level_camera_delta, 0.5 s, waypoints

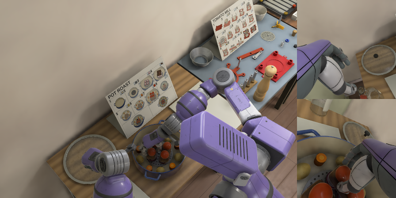R -1 1382 688, 0 100 0, -98 0 -21, 44, tips 14 17 125, 24 76 126, 6 76 125, -10 41 63. L -182 1029 452, 0 100 0, 81 0 -59, 48, tips 15 -15 124, 24 -78 126, 6 -78 125, -10 -40 67. Base. Camera 2196, -1 81 58, 100 1 0

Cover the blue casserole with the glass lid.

R503470503500500500501t500500500i499500500m500500500r500499503 L510515521500497500497t500498500i500501499m500501499r500499500 B500500500
